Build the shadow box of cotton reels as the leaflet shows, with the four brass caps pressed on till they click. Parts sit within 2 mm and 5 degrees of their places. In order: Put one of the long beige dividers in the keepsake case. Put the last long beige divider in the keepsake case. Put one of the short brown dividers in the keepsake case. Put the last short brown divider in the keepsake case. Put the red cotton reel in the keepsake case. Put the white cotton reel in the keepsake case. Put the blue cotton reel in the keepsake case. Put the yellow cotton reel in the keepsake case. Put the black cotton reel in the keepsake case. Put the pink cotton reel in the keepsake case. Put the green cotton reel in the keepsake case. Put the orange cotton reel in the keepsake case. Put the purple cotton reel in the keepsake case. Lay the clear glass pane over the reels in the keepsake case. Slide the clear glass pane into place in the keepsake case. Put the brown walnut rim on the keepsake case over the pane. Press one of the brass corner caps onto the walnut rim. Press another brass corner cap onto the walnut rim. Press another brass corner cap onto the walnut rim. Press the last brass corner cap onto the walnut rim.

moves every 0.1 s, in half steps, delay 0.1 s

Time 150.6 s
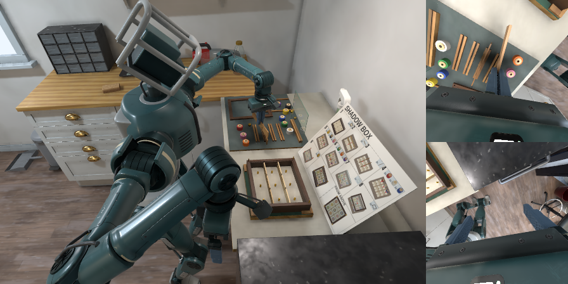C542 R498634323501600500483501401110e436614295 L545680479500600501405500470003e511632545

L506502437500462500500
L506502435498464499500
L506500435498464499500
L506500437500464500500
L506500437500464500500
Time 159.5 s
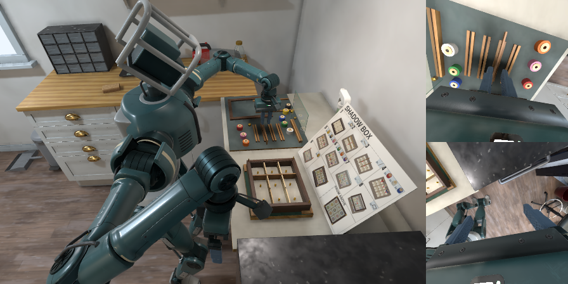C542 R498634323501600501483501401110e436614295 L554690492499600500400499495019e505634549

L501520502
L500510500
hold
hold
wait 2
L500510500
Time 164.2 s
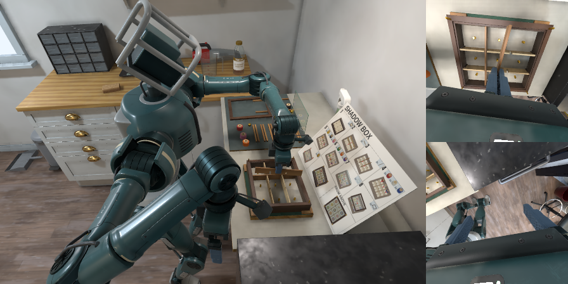C542 R498634323501600500483500401110e436614295 L551681405500600501489501401003e541630481

L498528464498482499500
L501526484
L501522496
L500512500500500500500
hold
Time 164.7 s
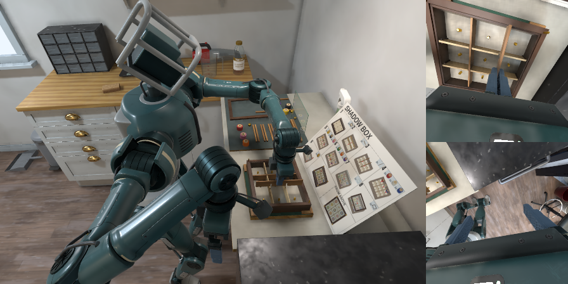C542 R498634323501600500483501401110e436614295 L551687399500600500500500400003e540633473

hold
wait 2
L500504500499500496500
L502510501
L502512501499500496500
L500512500
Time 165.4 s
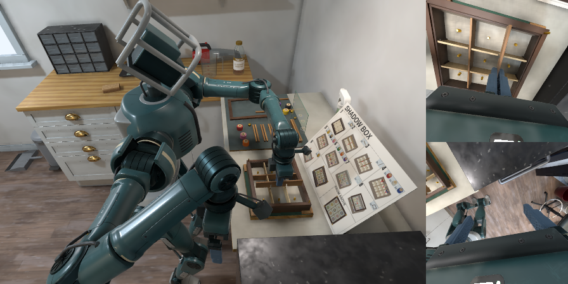C542 R498634323501600500483501401110e436614295 L551688399502600500501500400003e540634473

L498508499
L496504501
L498502501501500502500
L500504500501500504500
hold
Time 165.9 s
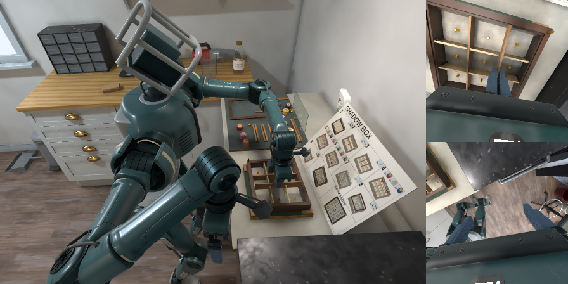C542 R498634323501600500483501401110e436614295 L550690399503600500501500400003e540634473

L500504500499500502500
L500502500
hold
hold
L500504500
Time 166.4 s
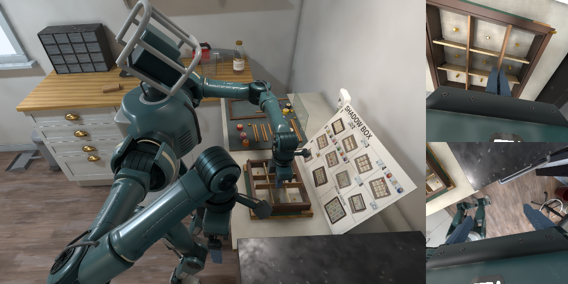C542 R498634323501600500483501401110e436614295 L551691399501600500501500400003e540635473

L500508500
L500512500
L502514501
L502512501
L500510500
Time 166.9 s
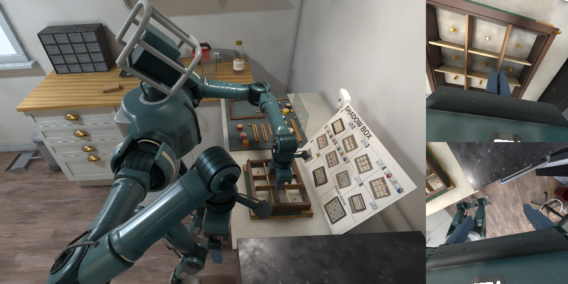C542 R498634323501600500483501401110e436614295 L551694399501600500501500400003e540636473

hold
hold
hold
L500506500
L500514500
L500516500
